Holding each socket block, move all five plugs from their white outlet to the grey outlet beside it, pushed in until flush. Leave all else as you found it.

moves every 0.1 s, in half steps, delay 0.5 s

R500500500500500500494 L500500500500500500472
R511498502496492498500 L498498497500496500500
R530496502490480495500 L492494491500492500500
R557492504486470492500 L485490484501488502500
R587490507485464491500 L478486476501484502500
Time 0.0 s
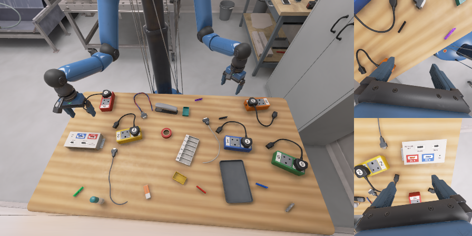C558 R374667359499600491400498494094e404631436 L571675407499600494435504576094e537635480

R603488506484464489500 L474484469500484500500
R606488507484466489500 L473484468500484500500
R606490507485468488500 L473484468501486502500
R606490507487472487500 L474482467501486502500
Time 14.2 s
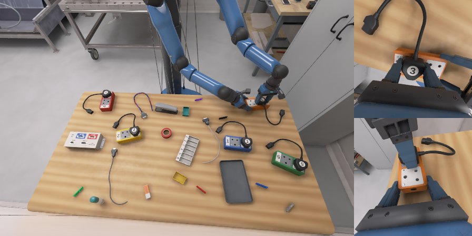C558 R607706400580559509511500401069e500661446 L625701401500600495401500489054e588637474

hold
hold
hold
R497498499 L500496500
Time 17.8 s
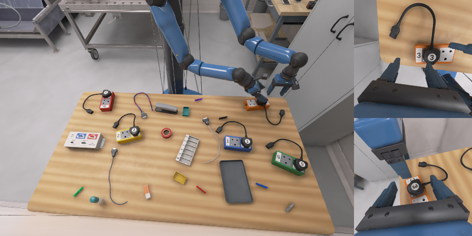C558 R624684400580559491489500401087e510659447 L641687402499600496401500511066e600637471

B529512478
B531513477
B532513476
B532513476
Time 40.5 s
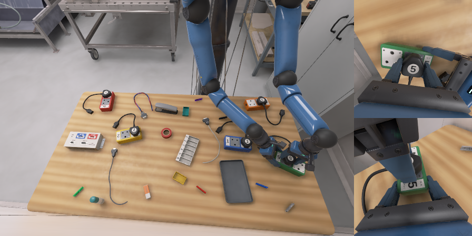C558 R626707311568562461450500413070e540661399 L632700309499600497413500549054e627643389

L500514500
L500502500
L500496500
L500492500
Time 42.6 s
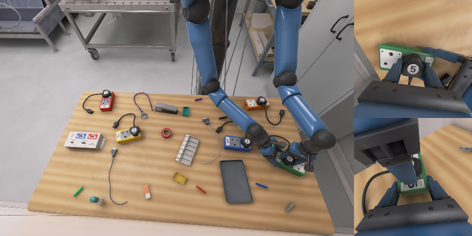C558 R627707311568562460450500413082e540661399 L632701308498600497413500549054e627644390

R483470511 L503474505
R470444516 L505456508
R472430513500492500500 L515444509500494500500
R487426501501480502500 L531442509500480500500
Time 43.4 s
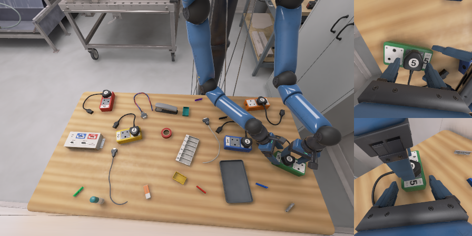C558 R621696314569562462452500412082e536663402 L634692310498600497412500547066e628644391

R507492493498484497500 L510504501500484500500
R500494500
L499496503
R499498503
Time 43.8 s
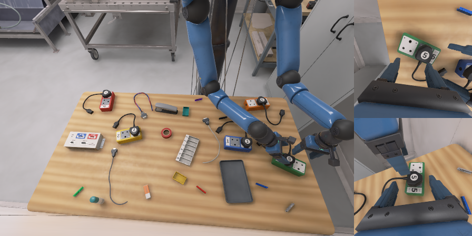C558 R625685310577561482477500403087e540656390 L644687310499600497403499522066e632643390

hold
hold
hold
hold
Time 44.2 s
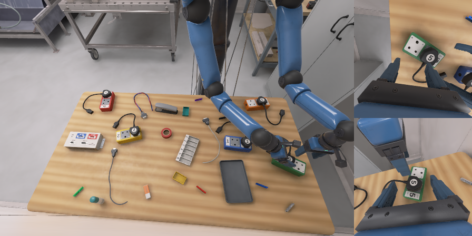C558 R626684309580559487484500401088e541654386 L646687310499600497401499515066e633643390

hold
hold
hold
R500502500
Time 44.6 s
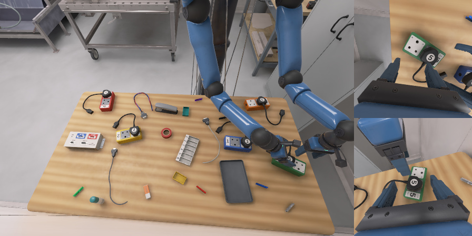C558 R626684309579559487484500401088e541654386 L646687310499600497401499515066e633643390

hold
hold
hold
B499498500
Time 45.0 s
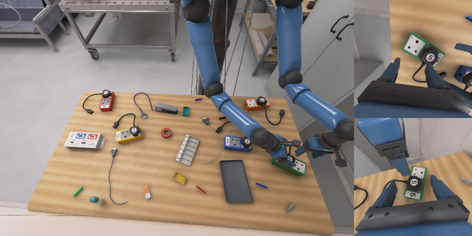C558 R626684309579559487484500401088e541654387 L646687310499600497401499516066e633643390

B495493500
B489486500
B484478500
B480471500
L492494503 B476466500
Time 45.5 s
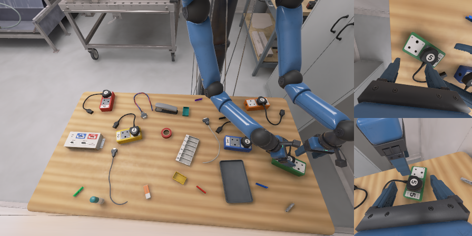C558 R626684309579559487484500401088e541654387 L646687310499600497401499516066e633643390

B473462500
B471459500
B469458500
B469458500
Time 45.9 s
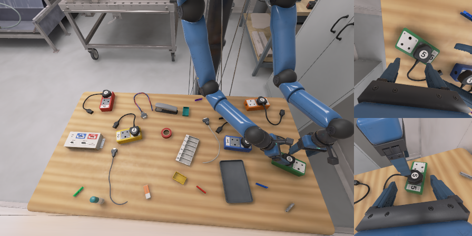C558 R616684313579560487484500401088e531654391 L636687315499600497401499516066e622643394

B470459500
B472461501
B475465501
B479470500
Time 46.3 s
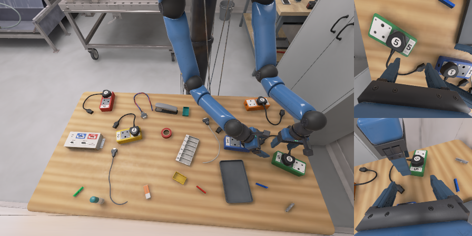C558 R595684322579559487484500401088e510654400 L615687323499600497401499516066e602642403

B483476500
B488483500
B493490500
hold
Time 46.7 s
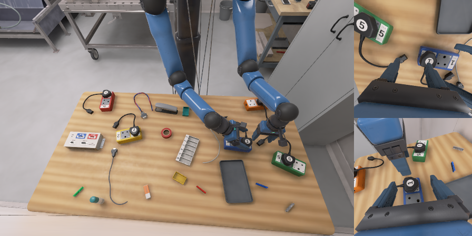C558 R575684332580559487484500401088e491654409 L595687333499600497401500515066e582642412

hold
hold
hold
hold
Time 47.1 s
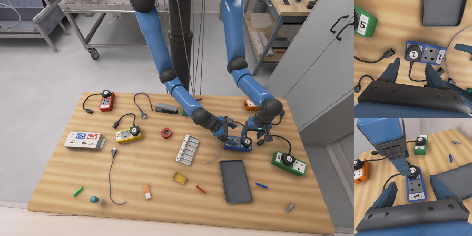C558 R566684335580559487484500401088e482654413 L586687337499600497401500515066e573642416

hold
R509518499 L500506496
R523540495 L501518487
R536552494 L503532486
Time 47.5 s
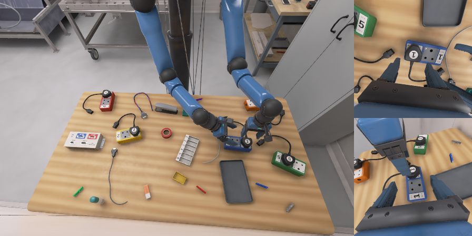C558 R567684335579560487484500401088e482654413 L587687336499600497401499515066e573642416

R544556491499500498500 L502542489499500498500
R550554492 L499546491
R550546492500500500500 L498542494
R537530495 L498528497
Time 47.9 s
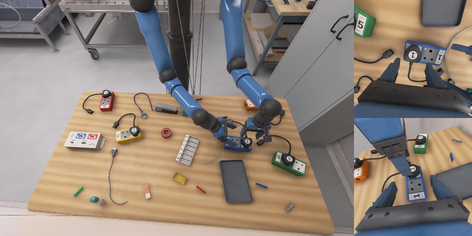C558 R569689335580559487484500401088e483653412 L586689335499600497401500515066e573641415

R519516497 L499514498
R507506500 L500506500
R503500501
hold
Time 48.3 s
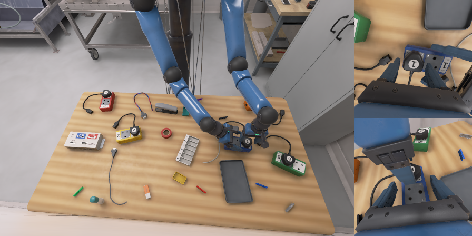C558 R580701333580559488485500401088e491645405 L586699333500600497401500515066e573640414

R500500500500500500460 L500498500500500500460
R500500500500500500460 L500498500500500500460
R500498500500500500460 L500500500500500500460
hold
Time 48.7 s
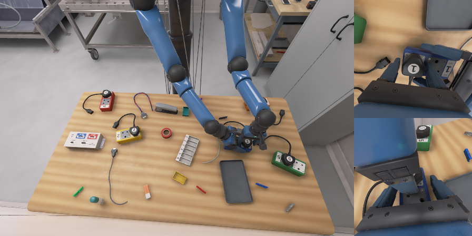C558 R583703332580559488485500401088e494641402 L586701333500600496401500515066e573640414

R498500501500500500460 L500498500500500500460
R498500501500500500460 L500498500500500500490
R498500501500500500490 L500498500500500500490
R498500501500500500490 L500498500500500500490
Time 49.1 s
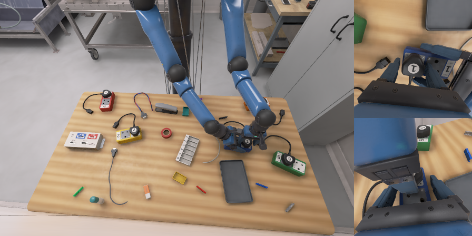C558 R583703332580559488485500401081e494641402 L586701333500600496401500515063e573640414

R498500501500500500490
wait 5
R500508500499500503500 L501496502
R498516501 L501492502498500501500
R498520501500500504500 L498484501
R498524501 L498474501500500500500
L498464501
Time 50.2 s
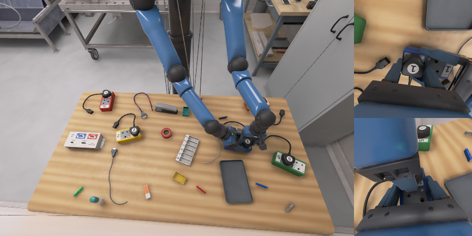C558 R583703332580559488485500401069e494641402 L586701333500600496401500515054e573640414

L498460501
R498520501 L498464501
R498514501499502503515 L498474501
R498508501 L500484496503500501500
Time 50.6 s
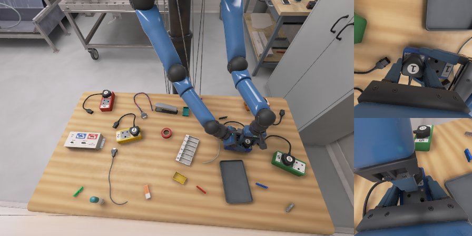C558 R583703332580559488485500401069e495639401 L587701333500600495401501515054e573641415

R498504501500502500500 L498490497
R498502501
R499492498 L495496503
R495496503 L493498504
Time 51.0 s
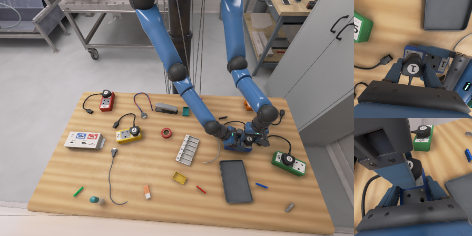C558 R583703332580559488485500401069e495639401 L586693333500600495401501515054e573641414

R486500504 L492498503
R464510506 L481500503
R443514507 L465502505
R435516510 L450502508
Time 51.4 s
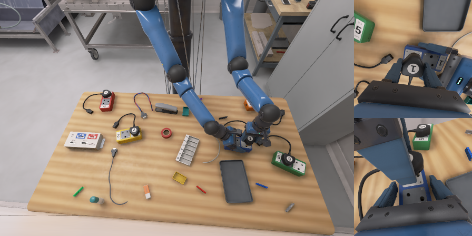C558 R582703332580559488485500401084e494641402 L586691332500600496401500515054e573640414

R442514509 L446502508
R464510506 L459504507
R485504502500500500460 L477504505
R496500500500500500460 L490504504501500502500
